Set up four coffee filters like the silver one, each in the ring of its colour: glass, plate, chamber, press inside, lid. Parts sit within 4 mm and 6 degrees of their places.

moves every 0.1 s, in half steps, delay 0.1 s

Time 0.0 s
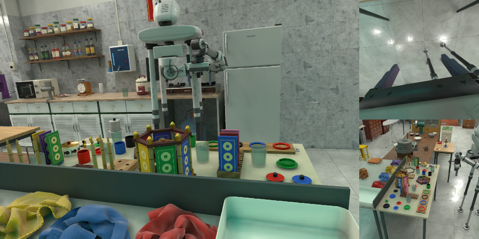C514 R528541611501600500402501518110e572514684

hold
B503500501
B511499503
B522499506
B534498510
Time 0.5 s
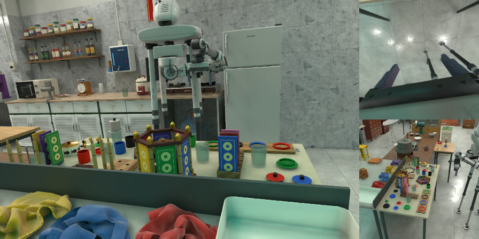C514 R528541609501600500401501517110e572514683

B544498513
B552498515
B558498516
B564497518
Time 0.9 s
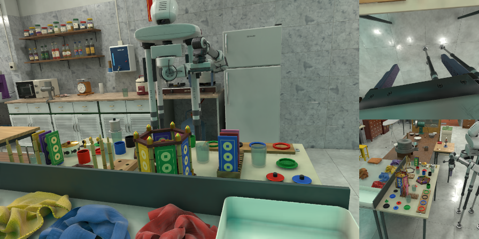C514 R529541588501600500401501513110e569514663

B567497519
B569498520
B568498520
B565498519
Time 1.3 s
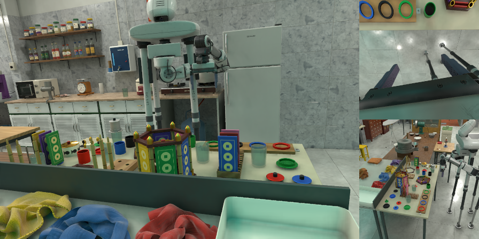C514 R531541565501600500400501508110e567514645

B560497517
B554497516
B547498514
B538499511
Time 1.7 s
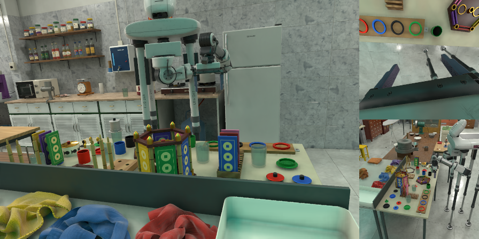C514 R535541540501600500400501502110e566514620

B527499508
B516499505
hold
hold
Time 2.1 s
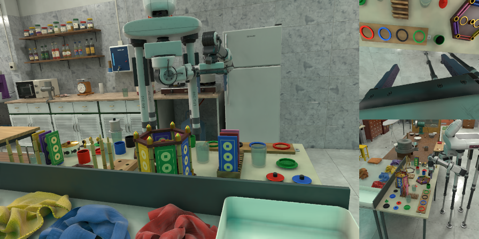C514 R536541533501600500400501500110e566514613

hold
hold
hold
hold
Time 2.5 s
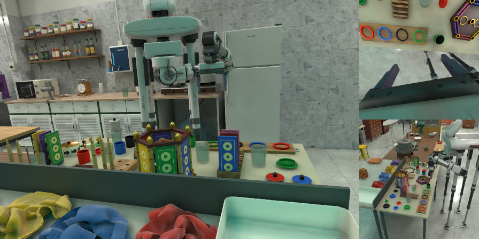C514 R536541534501600500400501500110e566514613

hold
R485504485500498500471e501476488
R465510469500496500500e505466467
R444518451500494500500e513468437
R427526440500494500500
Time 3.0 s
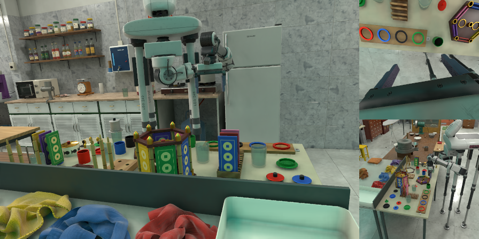C514 R533542531501600500400501499110e567510610

R416530435500492500500
R412532437500492500500
R411532441498492500500
R407532446498492500500
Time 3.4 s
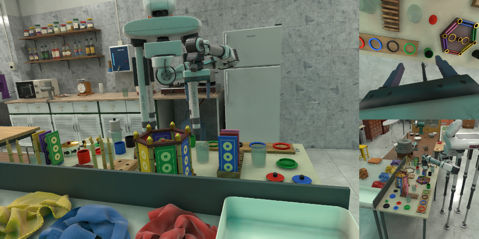C514 R516548518501600501400501494081e569505589

R405534450500492500500
R404534454500492502500e474480388
R400534460498492502500e464484389
R399534465498492500500
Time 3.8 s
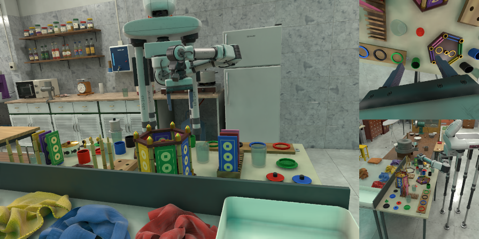C514 R493556506501600500401501487081e563500558

R397534471500492500500
R395534475500492500500
R394534481498492502500
R395534487498492502500
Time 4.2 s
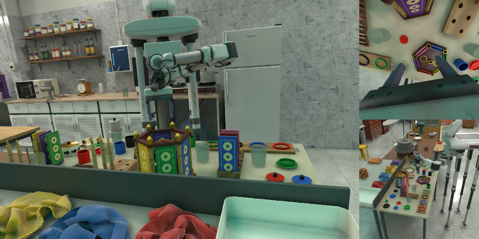C514 R471563500501600500402501481081e551499534

R393534493500492500500
R392534499500492500500
R392534503498492500500
R394534509498492502500
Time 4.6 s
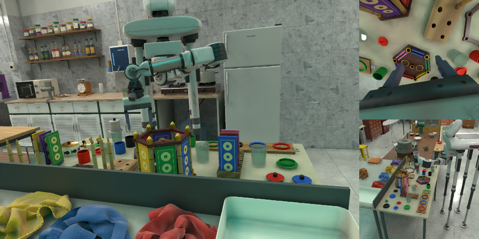C514 R448571499501600500403501475081e533500515

R395534513500492502500
R397536517500492500500
R399536521500492500500
R410534522500494502500
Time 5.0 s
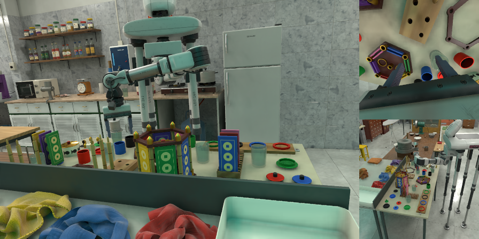C514 R428577502501600500405501470081e517503505

R435530518500496502500
R459526514
R480516506498498500500
hold
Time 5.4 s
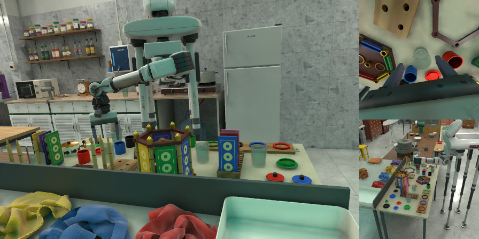C514 R413584506501600500406501467081e501507499

hold
hold
hold
R500506504
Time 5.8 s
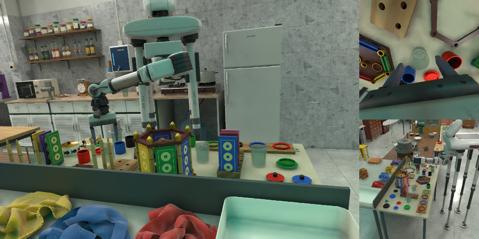C514 R413585506501600499406500466081e501507499

R501510508500500502500
R501514508
R500516504
R498524502
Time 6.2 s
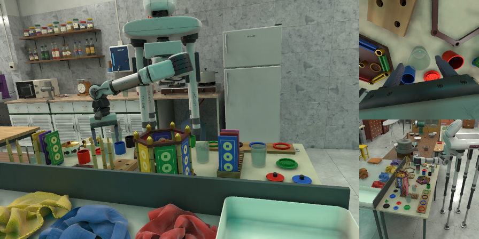C514 R413587507500600499406500466081e501508499

R498530502500500500473
R500532500
R500528500
R500516500
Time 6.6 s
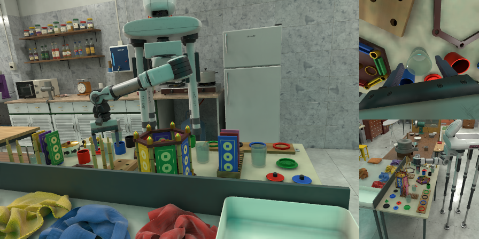C514 R413593507500600499406500466081e500511498

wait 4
R500500500500500500495
hold
hold
R504478500
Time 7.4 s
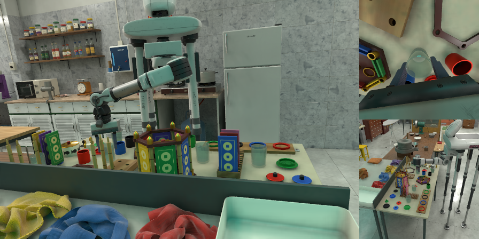C514 R413594507500600499406500466058e500512498

R512456501
R538446501
R568448500
R592458500
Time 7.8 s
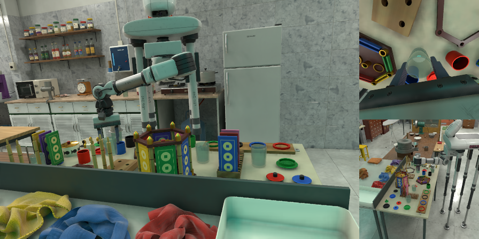C514 R420584507500600499406499466058e509506502

R606470501
R613480502
R613486504
R613492504
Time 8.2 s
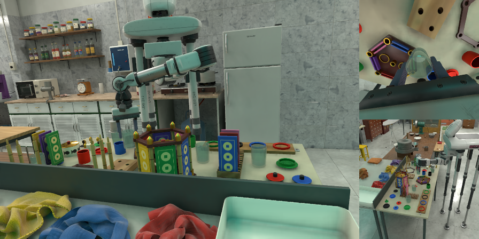C514 R441580507500600499406499466058e526502511

R613496504
R613498504
R613498504e587506605
R615500506e574506610
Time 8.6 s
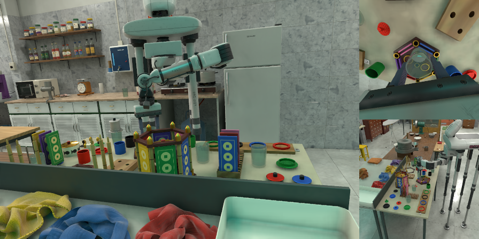C514 R465579508500600499406500466058e548500530

R613502506
R613502508
R613502508502500500500
R613502508
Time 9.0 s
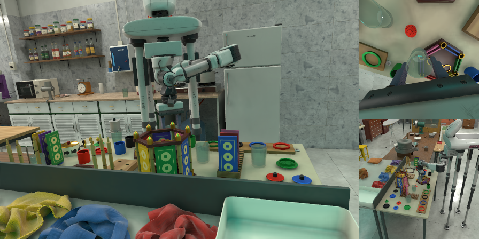C514 R489580510500600500406500466058e563501554

R613502508
R613502510
R613502510
R613502510
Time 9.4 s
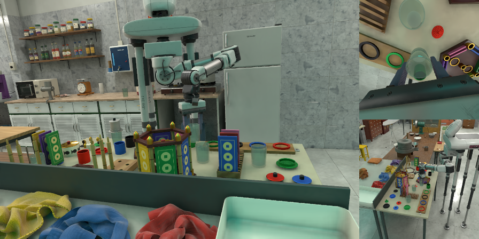C514 R517580512500600500406500466058e569502583

R613502512
R613504512
R611504513
R605504513
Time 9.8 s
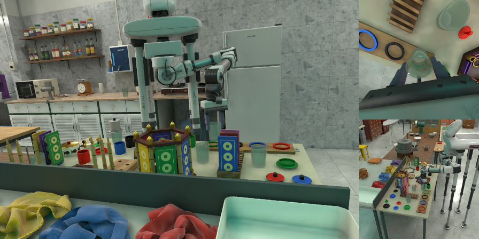C514 R541581514500600501406500466058e568503598

R598506514
R573512510
R545514506
R518510502
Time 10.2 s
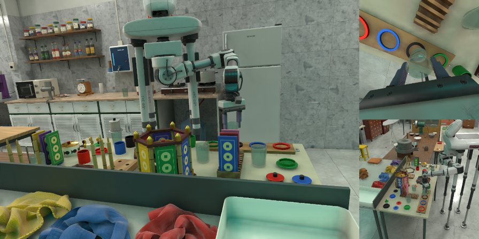C514 R557583516500600501406500466058e567505604

R506502499
hold
hold
R500516500
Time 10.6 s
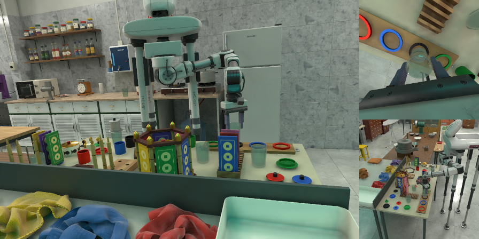C514 R557584516500600501406501466058e568505604

R500530500
R500534500
R500528500
R498518502
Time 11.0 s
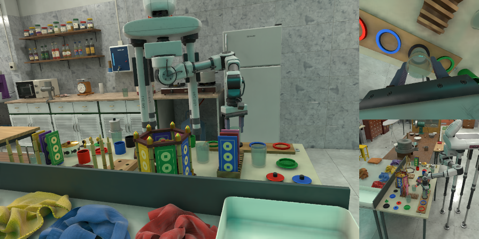C514 R558590516500600501406501466058e568509603

R500506500
hold
hold
R500500500500500500513
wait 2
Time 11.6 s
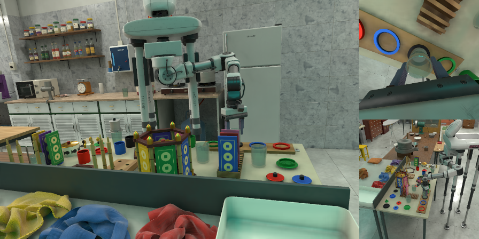C514 R558591516500600501406501466058e568509603

hold
hold
hold
R500480500
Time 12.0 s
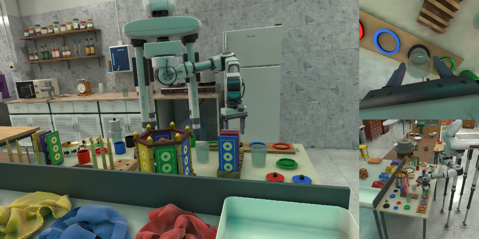C514 R558591516500600501406501466071e568509603

R498458500
R494444497
R487446489500498500510
R463460471500492500500
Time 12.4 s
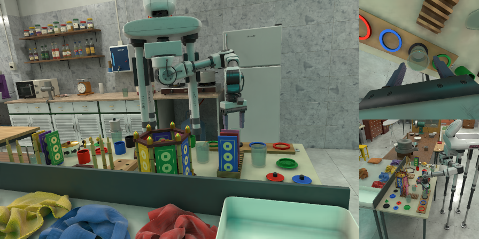C514 R556581515500600500406501465071e567504603

R438478451500488500500
R418494437500484500500
R412504431500482500500
R410510431500482500500
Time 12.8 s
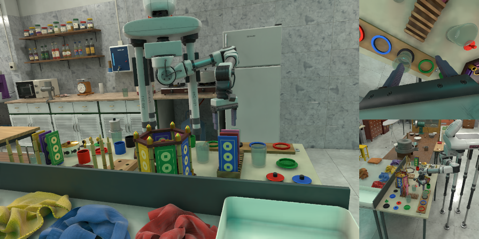C514 R540578503501600501411501455081e569501587

R410514431500484500500
R414516433498484500500
R423518440498486500500
R442520457500490500500
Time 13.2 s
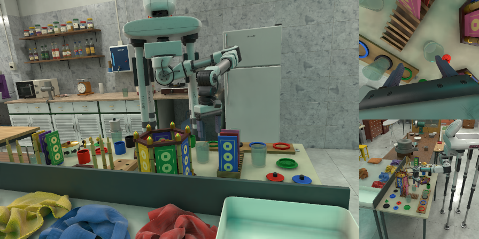C514 R524581491501600500416501446081e567502571

R464520473500494500500
R485514487
hold
hold
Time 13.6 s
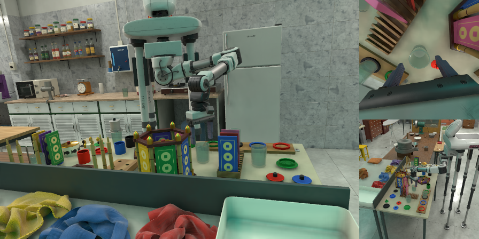C514 R517584486501600500418501443081e565505560

hold
hold
R500514500498498502500
R498528500
R498536500
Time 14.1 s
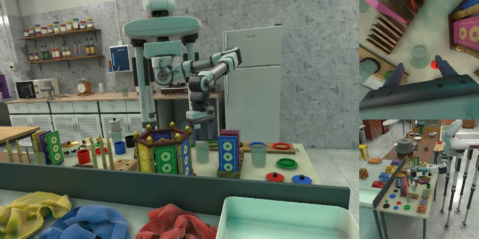C514 R517586486500600499418500442081e566506560

R500536500500500500473
R500530500
R500524500
R500514500
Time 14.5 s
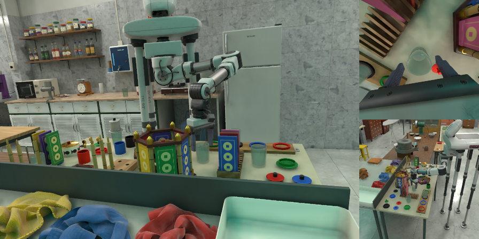C514 R517593486500600499418500442081e566509559

R500504500
hold
hold
R500500500500500500495
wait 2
R502478500
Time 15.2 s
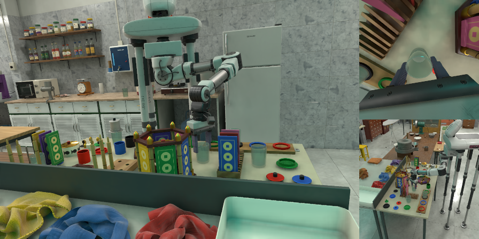C514 R517594486500600499418500442058e566510559

R506452501e501478514
R525430510e503468530
R546422518e506462550
R570426526e508466566
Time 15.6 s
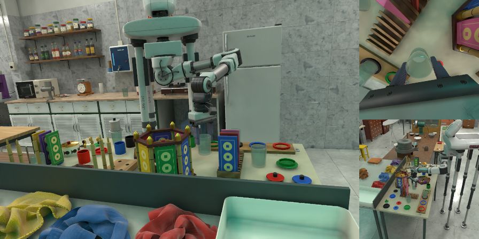C514 R521584487500600499418500442058e566506562

R585438531
R593452534
R597462536
R601470535
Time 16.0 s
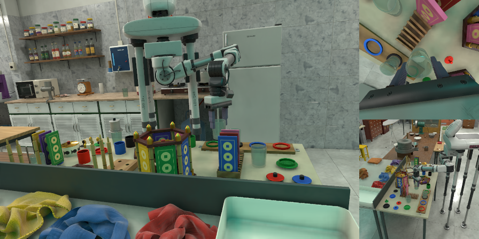C514 R541570495500600499418499442058e568500581

R603474535
R604482537
R604492537
R602510537
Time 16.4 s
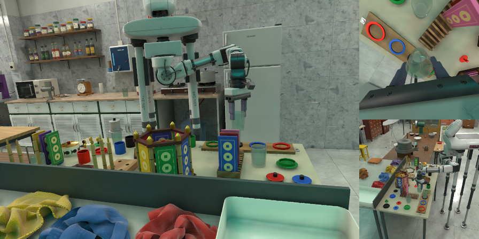C514 R561567501500600499418499442058e568499591

R595526534
R577550528
R554568519
R527566510
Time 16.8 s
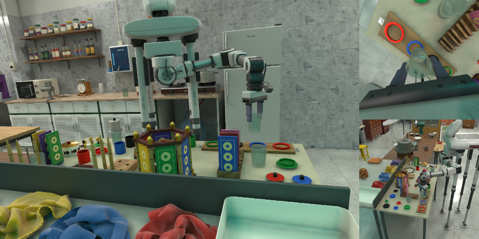C514 R579574508500600500418500442058e568504597

R510552503
R502528500
R500510500
hold
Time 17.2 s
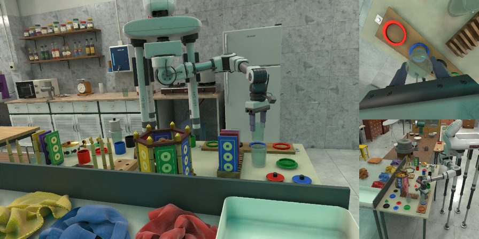C514 R582583509500600500418500442058e569510598

R498498500
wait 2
R500514500
R498530500
R498536500
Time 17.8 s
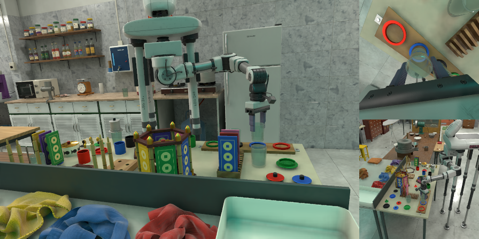C514 R582585509500600500418500442058e569512597

R500530500
R500518500
hold
hold
